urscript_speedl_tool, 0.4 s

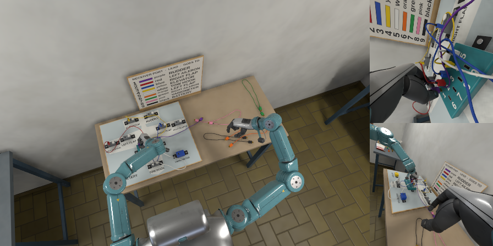R 226 1114 470, -28 95 -13, -84 -18 51, 15, tips 15 25 125, 15 68 126, 7 43 74. L -287 1293 469, -54 82 -18, 33 1 -94, 0, tips 15 -40 124, 15 -66 125, 7 -45 63. Base. Camera 1356, -2 90 43, 100 2 0

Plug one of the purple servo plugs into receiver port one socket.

speedl(in_tool([0.000, 0.000, 0.000, 0.00, 0.00, 0.00]), a=5) # right
rq_move(215) # right
set_thumb([0.000, 0.000, 0.000]) # right
set_index([0.000, 0.000, 0.000]) # right
set_middle([0.000, 0.000, 0.000]) # right
speedl(in_tool([0.004, 0.002, 0.006, 0.03, -0.03, -0.26]), a=5) # left
rq_move(255) # left
set_thumb([0.002, -0.012, -0.007]) # left
set_index([0.003, 0.009, -0.005]) # left
set_middle([0.000, 0.000, 0.000]) # left
set_base([0.000, 0.000, 0.000])
